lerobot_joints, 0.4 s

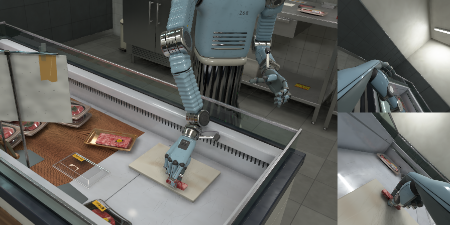R joints 69 31 -132 70 -155 58 -31, 552 -284 32, 2 -8 -100, 82 -57 6, 0, tips 18 74 126, 16 105 127, 7 65 80, -9 62 65, -21 61 56. L joints -28 14 -19 128 35 -8 59, 385 63 311, 37 -93 -3, -93 -37 2, 108, tips 16 -23 126, 25 -155 127, 7 -155 127, -11 -156 122, -28 -156 103. Torso joints 461. Camera 1471 -508 865, -85 16 -50, 16 99 6
{"right_j1.pos": 68.6, "right_j2.pos": 30.9, "right_j3.pos": -131.9, "right_j4.pos": 70.1, "right_j5.pos": -155.0, "right_j6.pos": 58.4, "right_j7.pos": -31.2, "right_grip.pos": 0, "right_thumb_x.pos": 18.2, "right_thumb_y.pos": 73.9, "right_thumb_z.pos": 126.3, "right_index_x.pos": 16.3, "right_index_y.pos": 105.2, "right_index_z.pos": 127.5, "right_middle_x.pos": 6.5, "right_middle_y.pos": 64.8, "right_middle_z.pos": 80.2, "right_ring_x.pos": -9.2, "right_ring_y.pos": 61.9, "right_ring_z.pos": 65.1, "right_little_x.pos": -20.9, "right_little_y.pos": 61.0, "right_little_z.pos": 56.3, "left_j1.pos": -28.3, "left_j2.pos": 14.0, "left_j3.pos": -19.1, "left_j4.pos": 128.3, "left_j5.pos": 34.6, "left_j6.pos": -8.2, "left_j7.pos": 59.4, "left_grip.pos": 100, "left_thumb_x.pos": 16.1, "left_thumb_y.pos": -22.9, "left_thumb_z.pos": 126.3, "left_index_x.pos": 24.9, "left_index_y.pos": -155.3, "left_index_z.pos": 127.3, "left_middle_x.pos": 6.5, "left_middle_y.pos": -155.1, "left_middle_z.pos": 127.3, "left_ring_x.pos": -11.4, "left_ring_y.pos": -155.8, "left_ring_z.pos": 122.5, "left_little_x.pos": -28.0, "left_little_y.pos": -155.7, "left_little_z.pos": 103.1, "t1.pos": 460.7}

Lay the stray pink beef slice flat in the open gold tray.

{"right_j1.pos": 69.3, "right_j2.pos": 31.5, "right_j3.pos": -131.9, "right_j4.pos": 71.6, "right_j5.pos": -155.0, "right_j6.pos": 58.9, "right_j7.pos": -31.1, "right_grip.pos": 0, "right_thumb_x.pos": 15.9, "right_thumb_y.pos": 75.3, "right_thumb_z.pos": 126.0, "right_index_x.pos": 17.0, "right_index_y.pos": 100.3, "right_index_z.pos": 126.5, "right_middle_x.pos": 7.5, "right_middle_y.pos": 64.7, "right_middle_z.pos": 77.2, "right_ring_x.pos": -9.4, "right_ring_y.pos": 63.1, "right_ring_z.pos": 62.7, "right_little_x.pos": -19.9, "right_little_y.pos": 61.2, "right_little_z.pos": 54.9, "left_j1.pos": -28.3, "left_j2.pos": 14.0, "left_j3.pos": -19.1, "left_j4.pos": 128.3, "left_j5.pos": 34.6, "left_j6.pos": -8.2, "left_j7.pos": 59.4, "left_grip.pos": 100, "left_thumb_x.pos": 16.1, "left_thumb_y.pos": -22.9, "left_thumb_z.pos": 126.3, "left_index_x.pos": 24.9, "left_index_y.pos": -155.3, "left_index_z.pos": 127.3, "left_middle_x.pos": 6.5, "left_middle_y.pos": -155.1, "left_middle_z.pos": 127.3, "left_ring_x.pos": -11.4, "left_ring_y.pos": -155.8, "left_ring_z.pos": 122.5, "left_little_x.pos": -28.0, "left_little_y.pos": -155.7, "left_little_z.pos": 103.1, "t1.pos": 460.7}
